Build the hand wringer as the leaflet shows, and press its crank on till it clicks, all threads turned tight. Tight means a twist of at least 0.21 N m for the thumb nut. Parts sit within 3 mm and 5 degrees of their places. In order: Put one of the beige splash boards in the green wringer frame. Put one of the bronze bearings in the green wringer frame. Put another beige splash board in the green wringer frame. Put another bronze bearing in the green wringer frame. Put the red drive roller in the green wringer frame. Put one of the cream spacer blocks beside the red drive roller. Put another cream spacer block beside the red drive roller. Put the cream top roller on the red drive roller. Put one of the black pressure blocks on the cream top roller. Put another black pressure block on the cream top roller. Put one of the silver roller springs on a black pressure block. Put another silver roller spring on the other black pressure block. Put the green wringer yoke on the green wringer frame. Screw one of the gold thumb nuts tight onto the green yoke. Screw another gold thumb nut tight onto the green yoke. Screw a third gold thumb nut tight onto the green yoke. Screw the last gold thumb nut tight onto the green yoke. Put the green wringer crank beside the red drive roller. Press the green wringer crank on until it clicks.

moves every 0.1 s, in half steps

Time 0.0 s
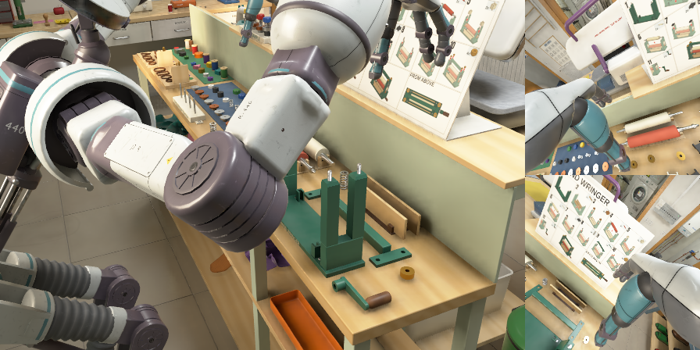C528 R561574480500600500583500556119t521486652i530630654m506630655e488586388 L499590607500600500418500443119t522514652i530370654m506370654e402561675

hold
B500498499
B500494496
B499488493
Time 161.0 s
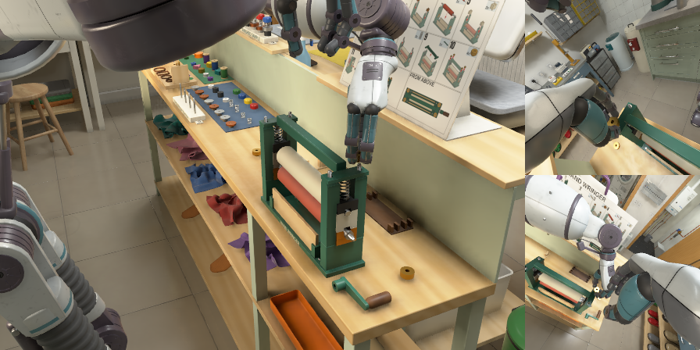C528 R519559457493600497592507539034t521531654i533585655m509585654e486513333 L542613471498600500517500599015t522459652i534423654m509424653e474554576

hold
R502500499
L503498501
hold
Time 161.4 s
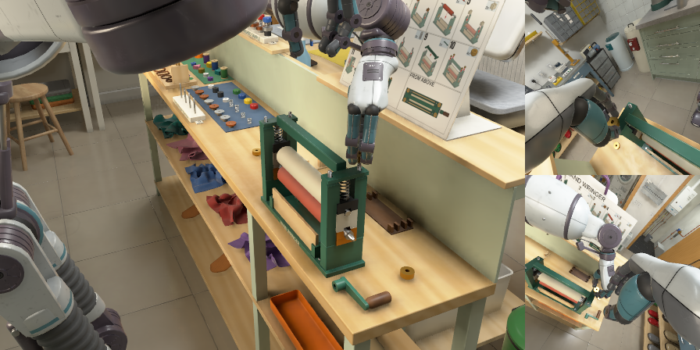C528 R519559457493600498592507539034t521531654i533585655m509585654e486513333 L542613471498600500517500599015t522459652i534423654m509424653e474554576

hold
L500500500
hold
L498504501498500501500
L498512501496500500500
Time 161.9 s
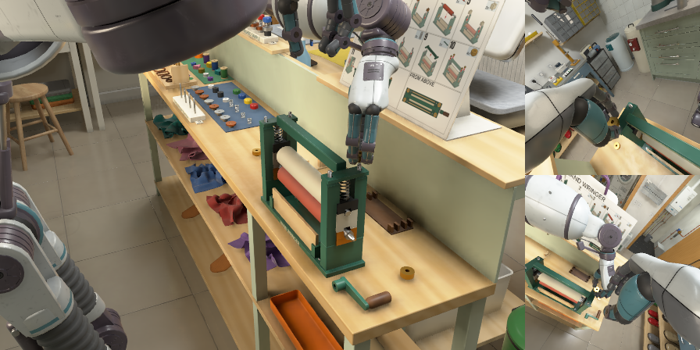C528 R519559457494600498592507539034t521531654i533585655m509585654e486513333 L542613471498600499517501599015t522459652i534423654m509424653e474554575

L501518502
L501518502
L500512500
hold
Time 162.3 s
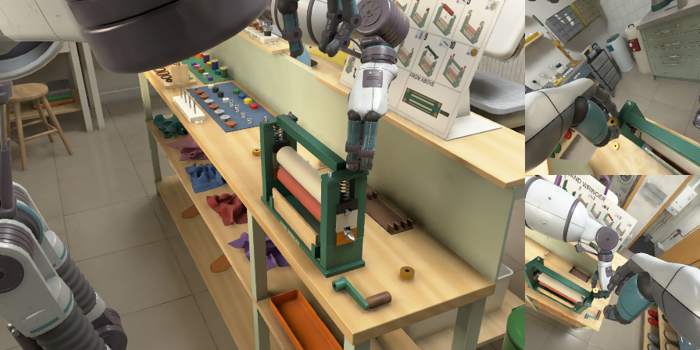C528 R519559457494600498592507539034t521531654i533585655m509585654e486513333 L542616471498600498517502599015t522460652i534423654m509424653e473557576

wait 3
Lt502486496i499508498m499507498
L500500500t500501500i500501500m500501500
Li500499500m500499500
L500496500t500499500i499500500m500500499
L504468500500498500500t500499500
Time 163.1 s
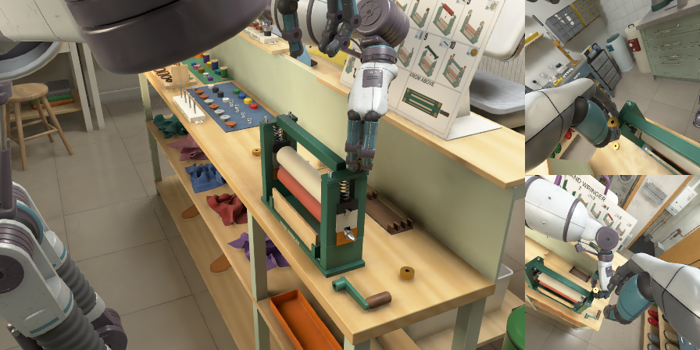C528 R519559457493600498592507539034t521531654i533585655m509585654e486513333 L542616471498600498517502599019t522462653i534422654m509423653e474557576

L507442505500494500500i500500499m501500500e502464511
L503442540502482499500t500503499i500497499m501496500e483458547
R500504500500498500500i500499500m500499500 L496468584502470499500t500508500i500492500m500491501e459472584
R510522508500486500500 L482500620500466500500t500510501i500491501m500490501e435494610
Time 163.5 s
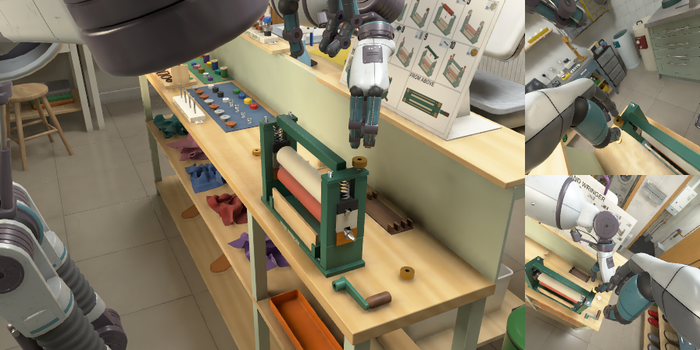C528 R520559456493600498591507540034t521531654i533585655m509585654e486513333 L543606479499600499505501600025t522464652i534418654m510419653e470551584

R522540517501472497500 L473514636500470500500e419502615
R535566521502456496500 L467524638500472500500t500504500e411506610
R547586521503446498500 L466528636500474500500e406506601
R556598520505442497500 L466528631500474500500i500499500e404504593
